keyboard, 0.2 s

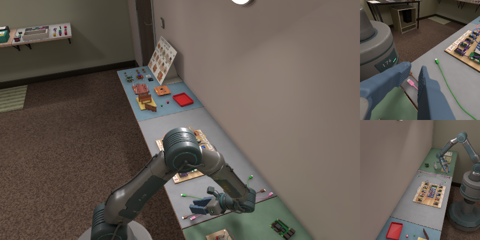R 43 987 741, -72 58 37, 55 17 82, 22. Base. Camera 1063, -2 58 81, 100 3 0

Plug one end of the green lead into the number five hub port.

> a12 f9 w30 i5 q5 j1
